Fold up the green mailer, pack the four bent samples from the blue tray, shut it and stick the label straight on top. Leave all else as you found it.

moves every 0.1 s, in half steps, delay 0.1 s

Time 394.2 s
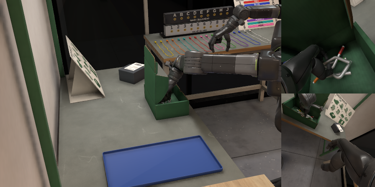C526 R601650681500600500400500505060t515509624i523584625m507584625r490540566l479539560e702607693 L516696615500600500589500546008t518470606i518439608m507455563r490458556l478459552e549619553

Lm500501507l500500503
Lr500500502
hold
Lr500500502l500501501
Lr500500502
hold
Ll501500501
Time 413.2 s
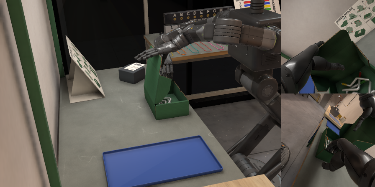C526 R528679658501597474510474404050t515514625i521579625m504580625r488580622l473582609e567639755 L510643613465594496593535511096t549490624i528360601m504348603r483358601l468377585e576587546

Rm500497502
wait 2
Rm501497501
hold
L496510498500500500500
L495510498501500503500
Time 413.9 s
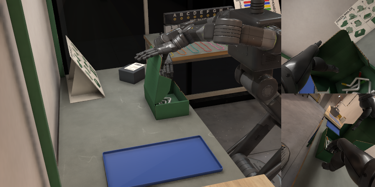C526 R528678658501597474510474404050t515514625i521579625m504579626r488580622l473582609e567639755 L510643613465594496593535511096t531489627i520353592m504348603r483358601l468377585e576587546

L495510498499500506500
L495510498501500507500
Rm501497500 L495510498500500509500
L495510498500500509500
L495510498498500508500t483500500i509507508
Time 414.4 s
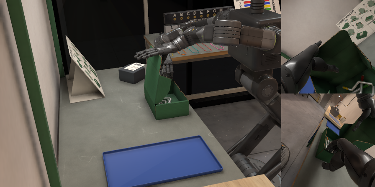C526 R528679658501597474510474404050t515514625i521579625m504579625r488580622l473582609e567639755 L508643613458591495590542511096t531488627i520353592m504348603r483358601l468376585e575588546

L494510499500500509500i509509511
L494510499501500507500t487500500i509510511
L496510498t495501500i506510509
Li502502501
Lt499500500i496495495
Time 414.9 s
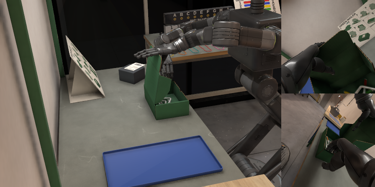C526 R528679658501597474510474404050t515514625i521579625m504579625r488580622l473582609e567639755 L507643613453588494587547511096t513489627i532366607m504348603r483358601l468376585e575589546

Rm500498501 Lt499499500i491494494
L496510498500500500500i491494493
L492510498500500509500i491494492
L486508498499500517500i494494493
L482508496498500523500i499499499e490516507
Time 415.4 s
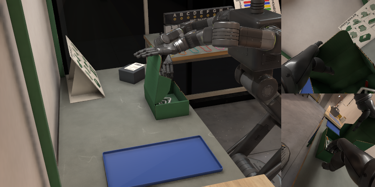C526 R528679658501597474510474404050t515514625i521579625m504579625r488580622l473582609e567639755 L506642613449586494585551510096t512488627i520356596m504348603r483358601l468376585e574590546

Rm501498501 L482508496499500526500i505503504e490518508
L482508496499500526500i506504505
L484508497499500526500i505503504
L486510498499500526500
L492512498499500526500
